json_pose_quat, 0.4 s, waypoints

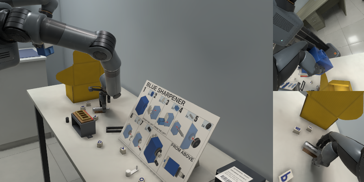R 524 -240 25, -1 0 -100, 74 67 0, 49, tips 17 14 123, 26 79 125, 6 80 124, -13 41 66. L 442 104 355, 16 -8 -98, 98 -6 17, 51, tips 17 -15 124, 27 -82 125, 6 -82 125, -16 -83 121. Base. Camera -532 -1047 661, 81 46 -37, 50 -86 3
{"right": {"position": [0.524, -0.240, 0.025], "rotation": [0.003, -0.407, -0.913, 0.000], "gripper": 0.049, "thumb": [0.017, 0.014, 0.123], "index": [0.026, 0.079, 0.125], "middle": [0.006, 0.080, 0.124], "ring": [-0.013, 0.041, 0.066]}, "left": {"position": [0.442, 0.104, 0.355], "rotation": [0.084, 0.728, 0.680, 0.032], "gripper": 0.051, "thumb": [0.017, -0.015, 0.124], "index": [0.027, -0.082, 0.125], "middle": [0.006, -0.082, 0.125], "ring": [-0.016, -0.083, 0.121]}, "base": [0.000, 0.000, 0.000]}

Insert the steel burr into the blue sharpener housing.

{"right": {"position": [0.524, -0.239, 0.015], "index": [0.027, 0.079, 0.125], "middle": [0.006, 0.080, 0.125], "ring": [-0.013, 0.041, 0.067]}, "left": {"position": [0.442, 0.104, 0.356], "rotation": [0.085, 0.728, 0.680, 0.031], "gripper": 0.036, "thumb": [0.024, -0.070, 0.099], "index": [0.025, -0.048, 0.116], "middle": [0.006, -0.063, 0.120], "ring": [-0.020, -0.075, 0.120]}}
